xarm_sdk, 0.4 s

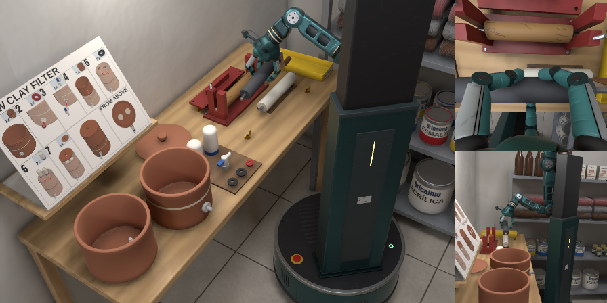R 239 280 946, 23 21 -95, 36 -92 -12, 40, tips 0 -22 149, 19 11 149, -36 21 153. Base. Camera -1302 530 2021, 73 -6 -68, -13 -99 -6
arm.set_servo_cartesian([238.6, 279.5, 946.1, -172.8, -16.7, 19.3])
arm.set_gripper_position(232)
arm.move_thumb(0.0, -21.6, 148.9)
arm.move_index(18.9, 10.9, 148.9)
arm.move_middle(-36.5, 21.1, 153.3)
base.move(0.0, 0.0, 0.0)

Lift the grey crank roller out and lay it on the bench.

arm.set_servo_cartesian([150.9, 243.4, 907.0, -184.0, -2.1, 22.7])
arm.set_gripper_position(144)
arm.move_thumb(0.0, -17.4, 147.0)
arm.move_index(9.3, 5.4, 144.4)
arm.move_middle(-8.9, 5.0, 143.3)
